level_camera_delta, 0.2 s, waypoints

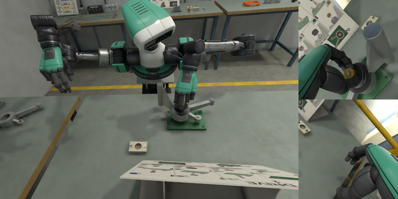R -345 331 465, 0 100 0, 19 0 -98, 62, tips 15 8 124, 24 85 126, 6 86 125, -10 40 66, -21 39 59. L 93 456 449, 1 100 0, 38 0 92, 18, tips 21 -31 124, 23 -63 125, 5 -65 124, -10 -42 56, -22 -42 51. Base. Camera 573, -6 69 72, 100 9 0

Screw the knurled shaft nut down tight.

R500500500500500500501t500500500i500500500m500501500r500500500l500500499 L500499499500502500485t495468486i498516494m500514494r499499499l501501501 B500500500
